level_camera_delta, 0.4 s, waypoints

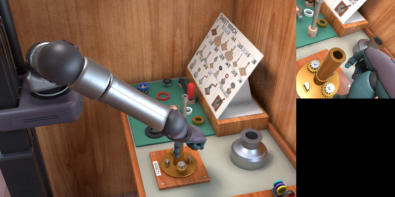R 97 827 882, -10 99 12, 75 0 66, 41, tips 15 8 124, 15 85 125, 6 43 74, -10 41 66, -22 39 60. Base. Camera 954, -2 57 82, 100 3 0

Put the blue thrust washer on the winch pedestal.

R487420573508500507499i500500500m500501500r500500500l500500500 B500499500
